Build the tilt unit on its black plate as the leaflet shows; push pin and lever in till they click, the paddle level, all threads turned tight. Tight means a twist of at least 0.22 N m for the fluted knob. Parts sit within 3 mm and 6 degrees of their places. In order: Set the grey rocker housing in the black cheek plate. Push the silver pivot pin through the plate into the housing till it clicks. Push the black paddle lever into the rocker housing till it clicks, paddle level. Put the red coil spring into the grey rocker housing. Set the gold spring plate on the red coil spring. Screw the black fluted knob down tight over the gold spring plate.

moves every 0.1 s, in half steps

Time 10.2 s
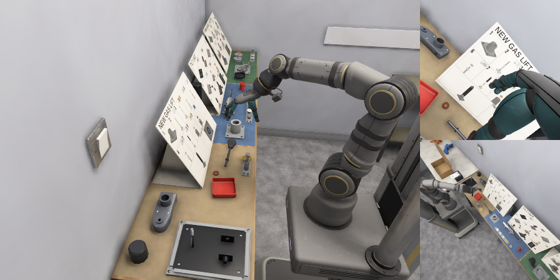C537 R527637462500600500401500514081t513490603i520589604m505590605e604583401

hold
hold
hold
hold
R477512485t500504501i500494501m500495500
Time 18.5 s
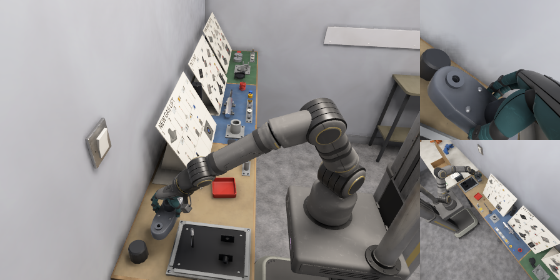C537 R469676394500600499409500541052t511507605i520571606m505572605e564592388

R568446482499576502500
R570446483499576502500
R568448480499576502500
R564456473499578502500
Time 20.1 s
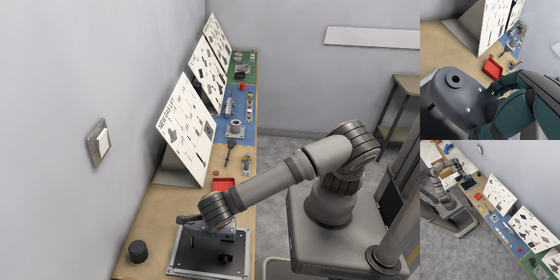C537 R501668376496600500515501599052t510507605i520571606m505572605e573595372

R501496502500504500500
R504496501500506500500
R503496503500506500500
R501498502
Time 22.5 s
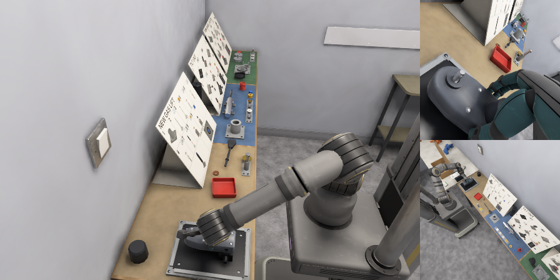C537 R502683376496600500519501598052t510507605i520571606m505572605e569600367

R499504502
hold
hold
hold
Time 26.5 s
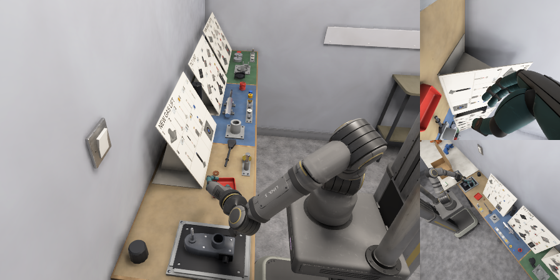C537 R509669415525543587409480537028t513519605i520559605m506559605e576594372

R499524525538456448500
R499522518531466459500
R499516512522476469500
R500510506511486482500
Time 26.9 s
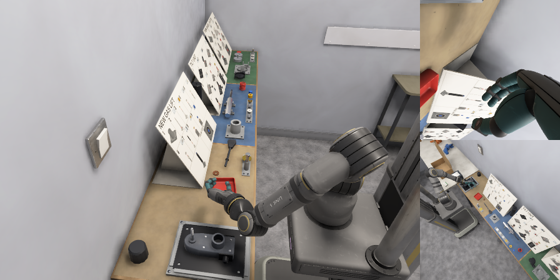C537 R508672419514521597401499515028t513519605i520559605m506559605e575597368

R499504504504494493500
R499500502
hold
hold
B498497500
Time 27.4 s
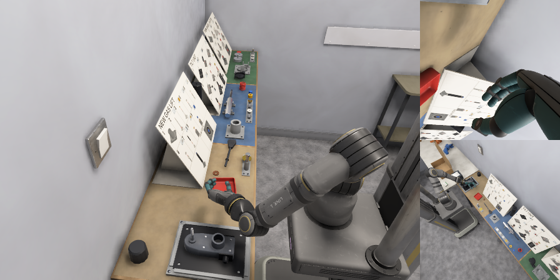C537 R508672419513520597401500513028t513519605i520559605m506559605e575597368

B493489500
B485477500
B477465500
B471455500
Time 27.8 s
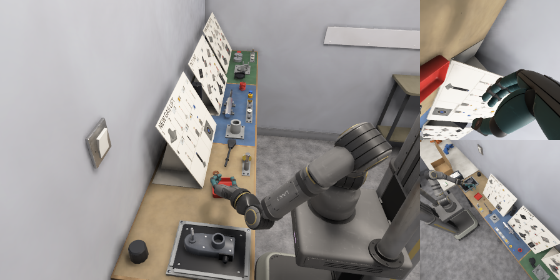C537 R513672424513520597401500514028t513519605i520559605m506559605e582597375

B467450500
B466448500
B467449500
B470454500
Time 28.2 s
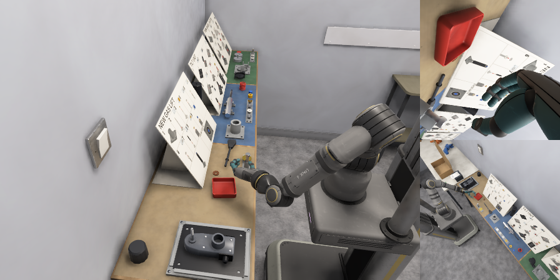C537 R532672445513520597401500514028t513519605i520559605m506559605e599597394

B475462500
B482472500
B490484500
hold
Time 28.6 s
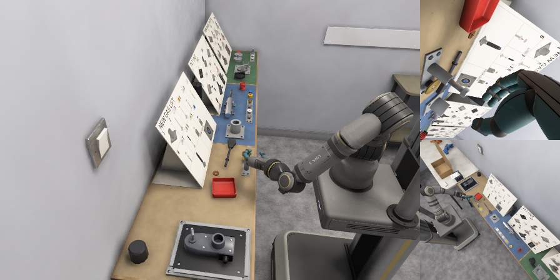C537 R542672457513520597401500514028t513519605i520559605m506559605e608597405

hold
hold
hold
hold
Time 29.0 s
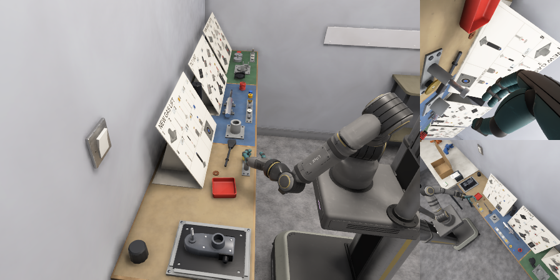C537 R541672456513520597401500514028t513519605i520559605m506559605e608597405

R486514492502500501500
R470532483
R459556478
R461568484498500499500
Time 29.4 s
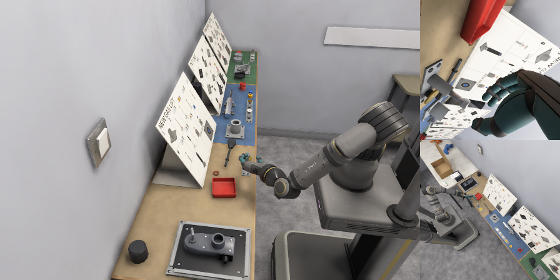C537 R537677454514519597401499514028t513519605i520559605m506559605e604603401

R475558507
R492534529
R502512530498498499500
hold
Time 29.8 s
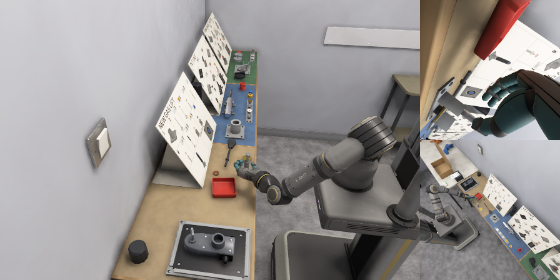C537 R534684456514520597401500514028t513519605i520559605m506559605e599609397

R500500506
hold
hold
hold
R504506516
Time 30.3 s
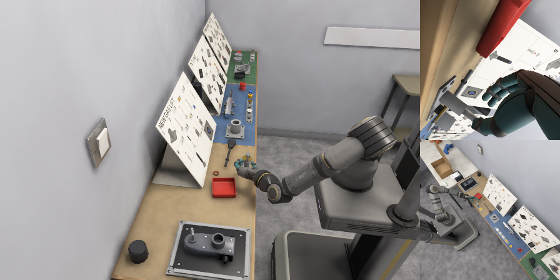C537 R534685457513520597401500513028t513519605i520559605m506559605e600609398

R506510529
R507512542
R507510542
R504506530
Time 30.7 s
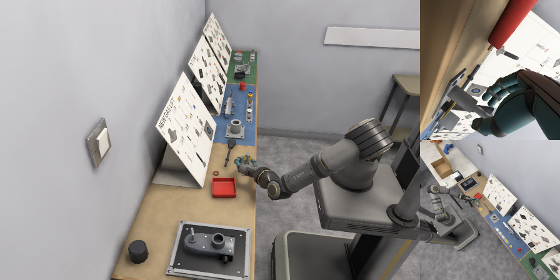C537 R536687464513520597401500513028t513519605i520559605m506559605e598610397

R502502515
hold
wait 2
Rt500506500i500495500m500495500
hold
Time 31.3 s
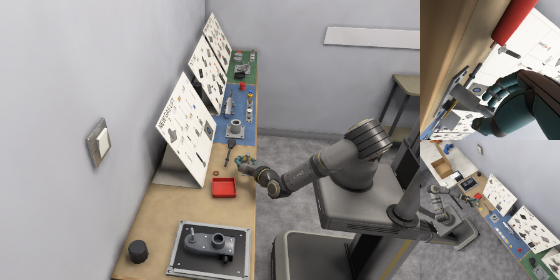C537 R536687464513520597401500513026t513520605i520559605m506559605e598611397

Rt500506500i500495500m500495500
Rt500505500i500495500m500495500
Rt500505500i500495500m500495500
Rt500505500i500495500m500495500
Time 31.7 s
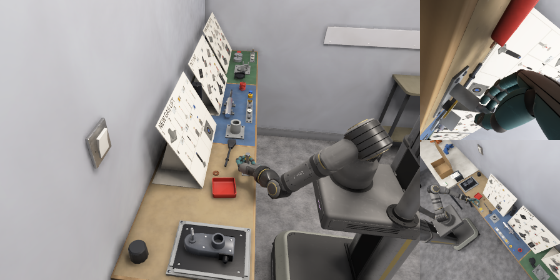C537 R536687464513520597401500513013t513527605i520552605m506552605e598611397

Rt500506500i500495500m500495500
Rt500506500i500495500m500495500
Rt500501500i500494500m500499500
Rt500505498i500498499m499498499
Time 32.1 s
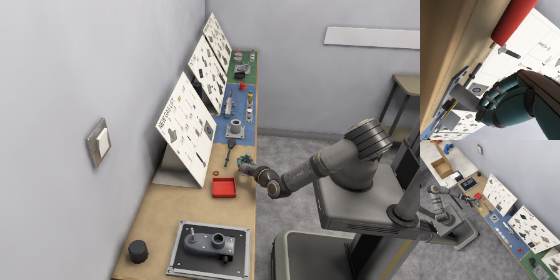C537 R536687464513520597401500513007t513529606i520548606m506549606e598611397

Rt501508497i499497498m499497498
hold
R499490502t500510497i499495498m500495498
R499472502t500509498
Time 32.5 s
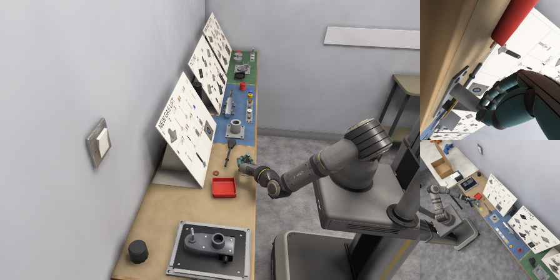C537 R536686464513520597401500513006t513530605i520548605m505549606e598611398

R499452502t500508498
R499440502t500507498i499496499
R499440502m500496499
R501444502
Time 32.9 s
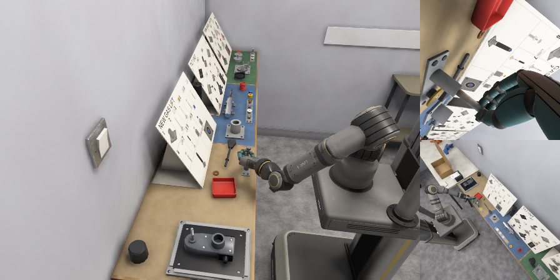C537 R536677464513520597401500513006t513530605i520548606m506548606e602603402

R499458502t501509498
R499476502t501509497m499495498
hold
R499498502
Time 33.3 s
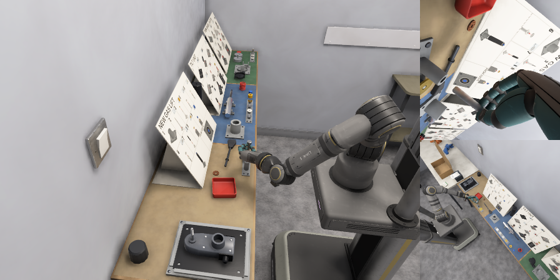C537 R536672464513520597401500513005t513530605i520548606m505548606e605599405

hold
hold
R498494493485500500500
R493488479470502497500
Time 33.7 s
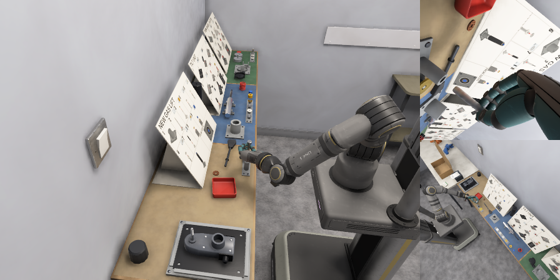C537 R536672464513522597401500513005t513530605i520548606m505548606e605598406

R489488457447502497500
R486492440432502497500
R483500422421502500500
R479508408418504503500
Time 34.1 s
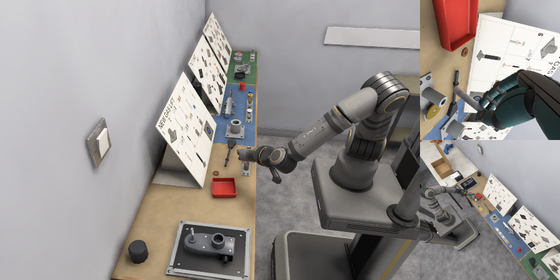C537 R534671456515550585401506513005t513530605i520548606m505548606e611588421

R473514399419504506500
R470518396422504509500
R467520397426504510500
R465522398430504511500
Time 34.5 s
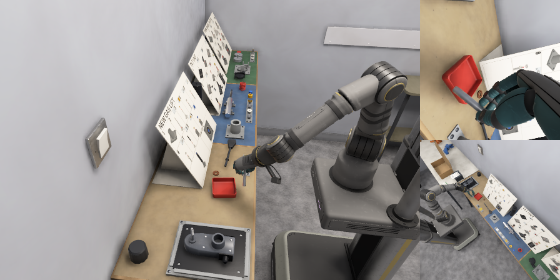C537 R529676434513588546401509512005t513530605i520548606m505548606e612586427

R460524399432504514500
R458528400433504514500
R457532404435502517500t499509498
R456536408439502518500
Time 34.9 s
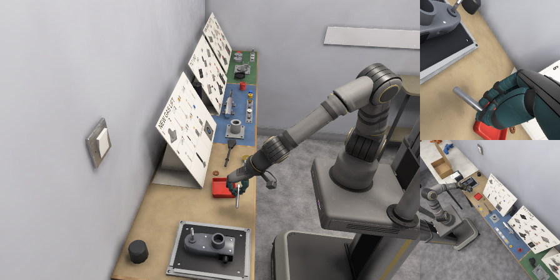C537 R522681414506600507401506511005t513530605i520548606m505548606e608588426

R461542418446502515500
R468550430457502512500
R479552450472502509500
R490548468
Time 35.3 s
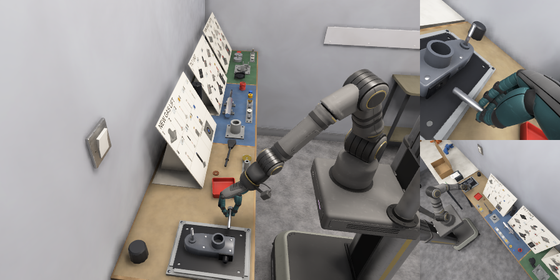C537 R515688400498598479401500511005t512530605i520548606m505548606e600591424

R498532485
R501516496t500507498m500496498
hold
Ri500497499
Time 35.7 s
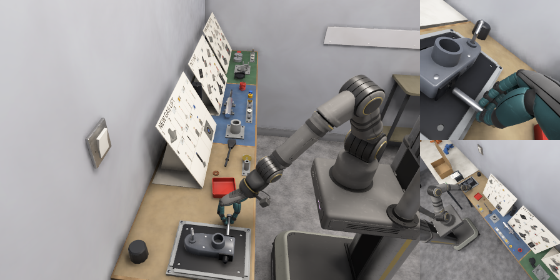C537 R515692398497597478401500511005t512530605i520548606m505548606e598593422

R499500502
hold
R501498498498500499500
R500498494496500501500
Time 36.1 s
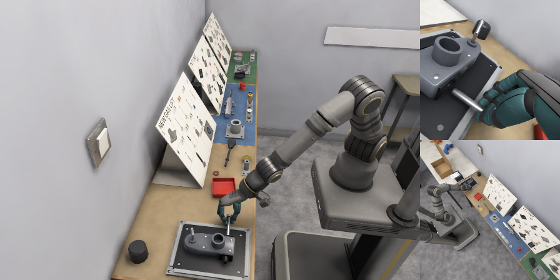C537 R515692398497597477401500511005t512530605i520547606m505548606e598593422

R499498489
R499498487
R499498487
R499498489
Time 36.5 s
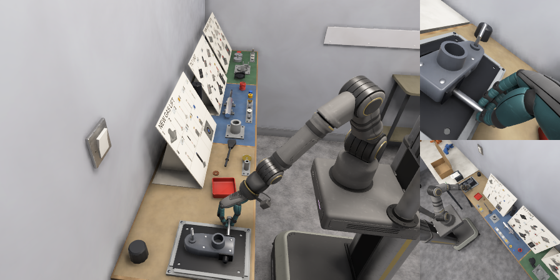C537 R515692395497597476401499511005t512530605i520547606m505548606e598594421

R498498493
hold
hold
hold
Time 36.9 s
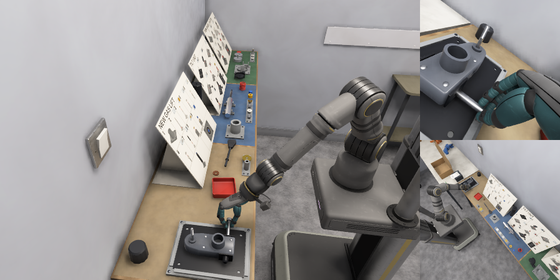C537 R515692394497597476401499511005t512530605i520547606m505548606e598594420

R499500489
R497500476t501508498
R495500467
R496498470
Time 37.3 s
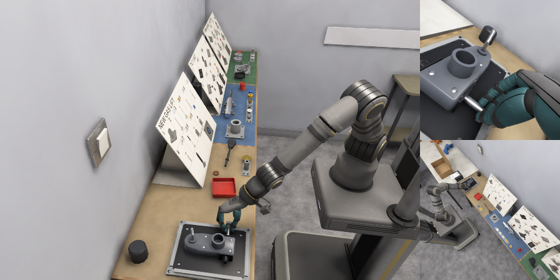C537 R514692390497597476401500511005t512530606i520547605m505548606e598595418

R497498480
R499500489
R499500498
Rt502509497i499496499
hold
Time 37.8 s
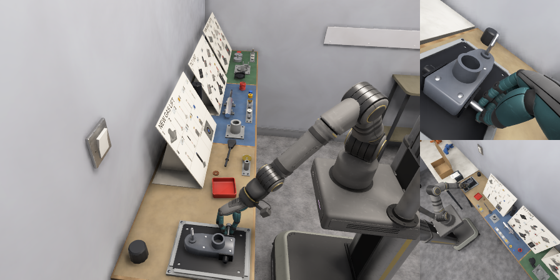C537 R514692389497597476401499511005t512530605i520547606m505548606e598596416

Rt501507498i499497499m500497499
Rt500502500i500499500m500499500
Rt500499500i500501500m500501500
Rt500499500i500502500m500501500
Rt500498500i500502500m500502500
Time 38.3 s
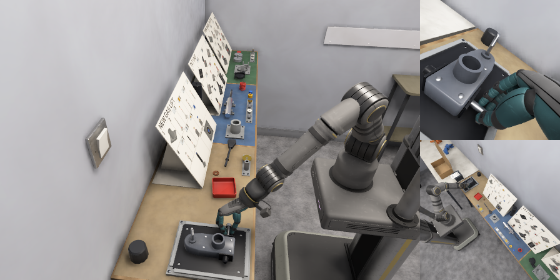C537 R514692388497597476401499511008t512528606i520548606m505549606e598596416

Rt500498500i500503500m500503500
Rt501494500i500506500m500506500
Rt501491499i500510499m500510499
Rt501493499i500508499m500507499
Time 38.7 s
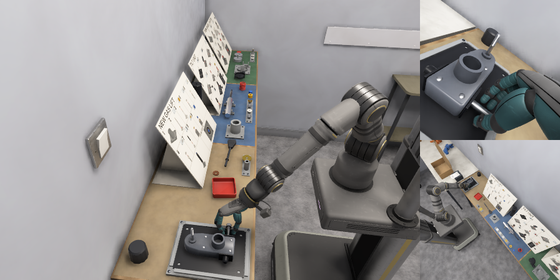C537 R514692388497597476401499511022t512521605i520556605m505556605e598596416

Rt500497499
Ri500501500
hold
R501500504
R501500517
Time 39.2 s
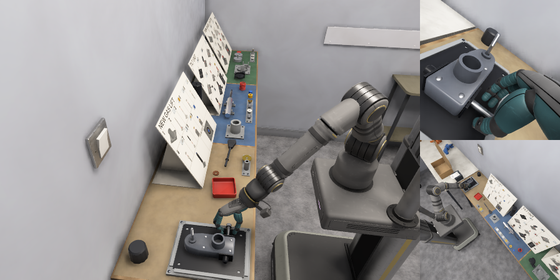C537 R514692388497597476401499511026t512520604i520558605m505558605e598596416

R503500532
R505498547
R507498554
R508498552
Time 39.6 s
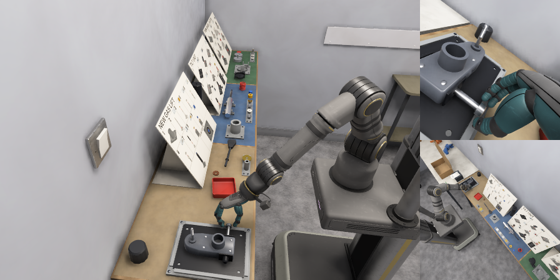C537 R515692396497597476401499511026t512520604i520558605m505558605e598594420

R506498543
R505500526
hold
hold
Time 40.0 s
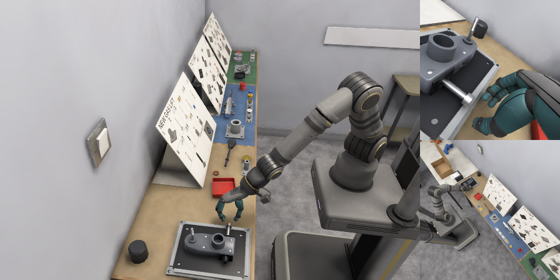C537 R516692401497597476401499511026t512520604i520558605m505558605e598592424

hold
R499500502494502500500t500503500i500498500m500498500
R501500502487504501500t500505500i500496500m500495500
R503500503484504499500t500505500
R505500504485504500500t500505500i500496500m500495500
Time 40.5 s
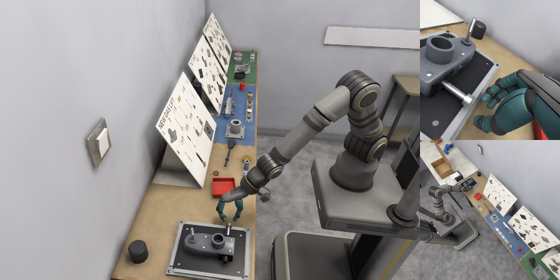C537 R516692400496595470401500513019t513524604i520555605m505555605e597592427

R504500501489502501500t500504500i500496500m500495500
R501500498t500504500i500496500m500495500
R498500487t500504500i500496500m500495500
R497500476t500504500i500496500m500495500
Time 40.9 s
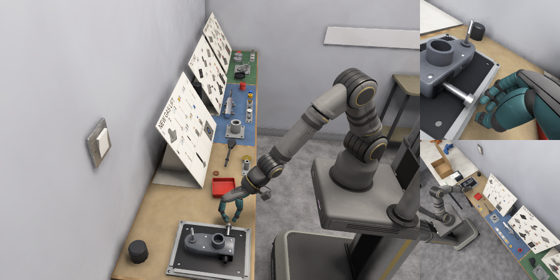C537 R516692400495594466401500514009t513528605i520551605m505549605e596592429

R495500467t500504500i500496500m500495500
R494498463t500505500i500496500m500495500
R495498461t500505500i500502500m500496500
R496500457t500505500m500497500
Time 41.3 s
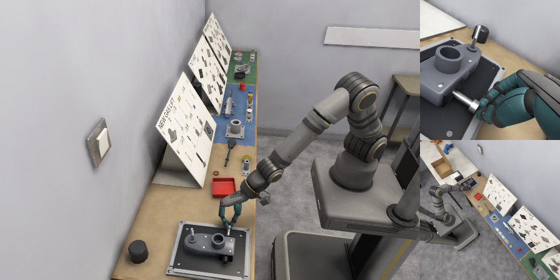C537 R515692395495594466401500515000t513533605i519547605m505543605e596593425

R498502456t500504499i500498500m500498499
R497500460t500505497i500496499m500498498
R499502466t504507497i499491498m500496497
R499502468t507508498m500495498
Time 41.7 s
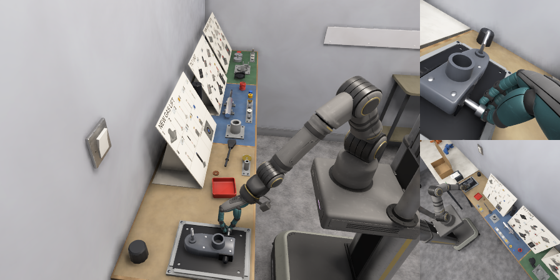C537 R514692390495594466401500514000t507535604i520550606m505543605e596594421

R501502475t507510497m499495498
R501502482t507511497i499491498m499494498
Rt508512496i499491497m499494497
Rt508513496i498490497
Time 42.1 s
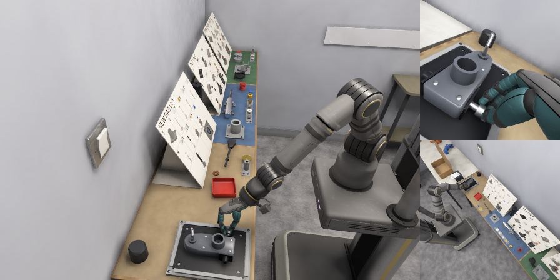C537 R514692388495594466401500515000t507534604i521549606m505542605e596595420

Rt508515494i498489496m500493496
R503502488t507512496i498492497m500495497
R506502495t502504499i500497499m500498499
R505502504t500499500i500501500m499501500
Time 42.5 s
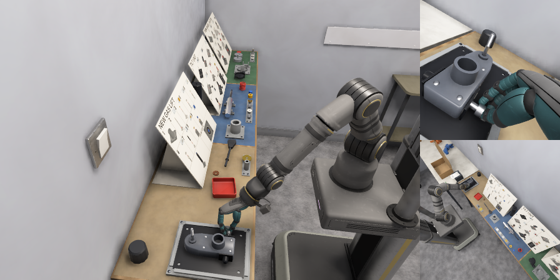C537 R514692388495594466401500514000t508535604i521550606m506543605e596595420

R507502506t500498500i500501500m500501500
R504502507t500497500i500501500m500502500
R504502507t500496500i500501500m500502500
R502502509t500494500i499504499m500507500
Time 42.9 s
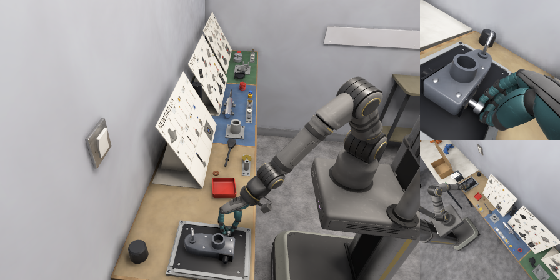C537 R515692389495594466401500514006t508531604i521554607m505545605e596594421

R503500511t503489501i500508499m500512500
R502498515t504490501i499508498m500511500
R503498518i499504499
R505500520t502497500i499498500
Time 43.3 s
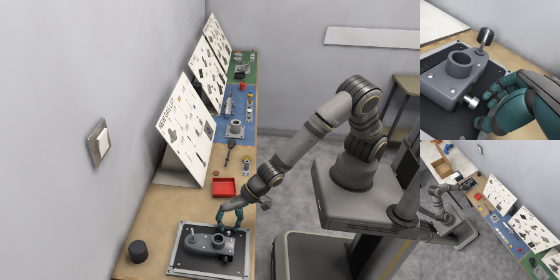C537 R515692391495594466401500514025t511521605i520561605m505557605e596594423

hold
Rt501500500
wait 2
R500498500t501506500i500494500m500494500
R501498498500502500500
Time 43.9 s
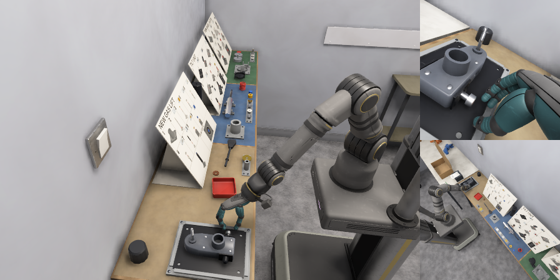C537 R516692393495594466401500514022t512522605i520557606m505556606e596593424

Ri500494500m500494500
Rt500505500i500494500m500494500
Rt500505500i500494500m500494500
Rt500505500i500494500m500494500
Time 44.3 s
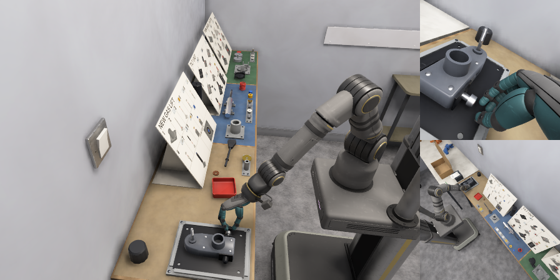C537 R516692392495594466401500515007t513529605i520549606m505548606e597593423

Rt500505500i500493500m500494500
R498498499t500505500m500495500
R499498496t500505499i500496499
R498500491t500509497i499494498m500495498
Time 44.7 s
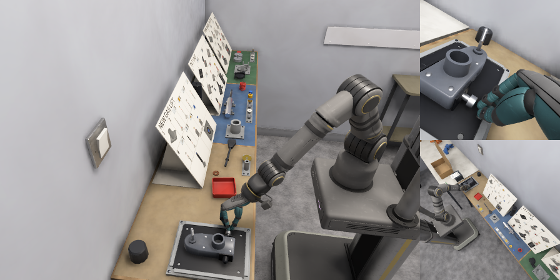C537 R516692392495594466401500515000t513534605i520543606m505543606e597593423

R498500487t502519492i497490496m499491495
R496500486t501513495i498494498m499494496
R497498482t501505499i500499500m499498499
R499500481t501502499i501501500m499500500
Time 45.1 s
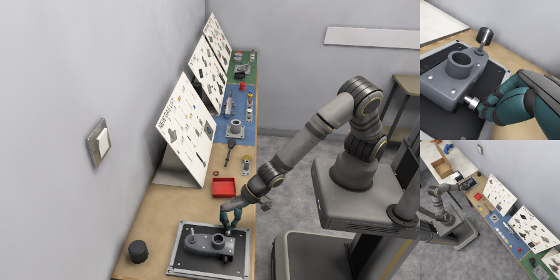C537 R515692391495594466401500515000t512535604i519539605m505541605e597594421

R499500481
hold
Rt501504498
Ri501502500
